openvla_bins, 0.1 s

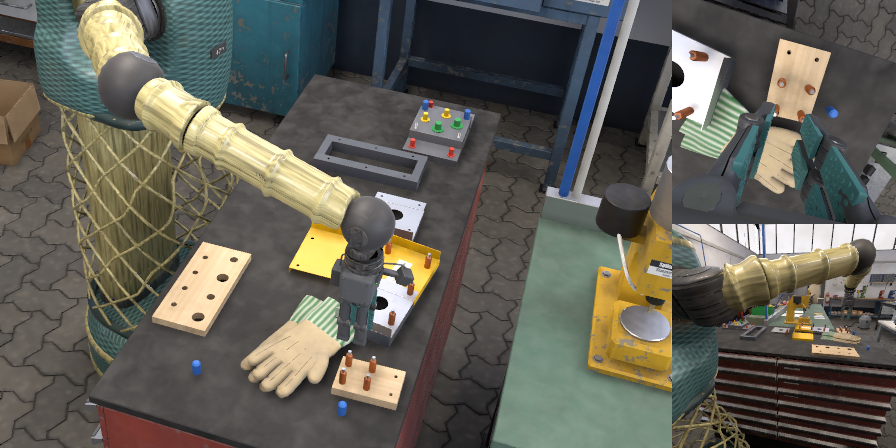R 34 178 1512, -7 77 63, -31 58 -75, 30. Base. Camera 1214, 7 -78 -62

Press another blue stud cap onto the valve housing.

124 142 119 128 128 128 68 128 128 128
